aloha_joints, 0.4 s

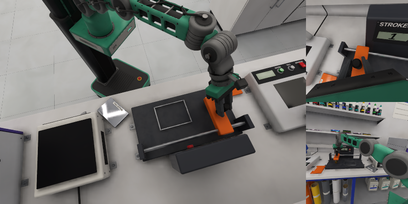R joints 9 63 -1 29 11 53 1, 853 -175 160, 53 -20 -82, -36 -93 0, 34. Torso joints 532. Camera 703 -459 696, -20 30 -93, 86 50 -2
[0.161, 1.105, -0.012, 0.510, 0.196, 0.933, 0.010, 0.31, 0.532]

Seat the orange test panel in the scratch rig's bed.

[0.163, 1.100, -0.009, 0.515, 0.192, 0.929, 0.012, 0.42, 0.532]
